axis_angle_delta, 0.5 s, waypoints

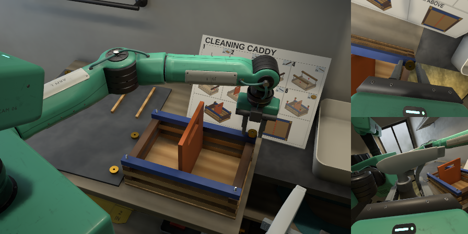R 310 -321 313, -12 99 -1, 98 12 -17, 51. L 692 -105 131, 0 1 -100, 40 -92 -1, 37. Base. Camera 25 -390 818, 56 49 -67, 65 -76 -2

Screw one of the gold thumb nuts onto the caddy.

right gripper: 4.6
left rotation: 0.00 -0.01 1.00 63.7
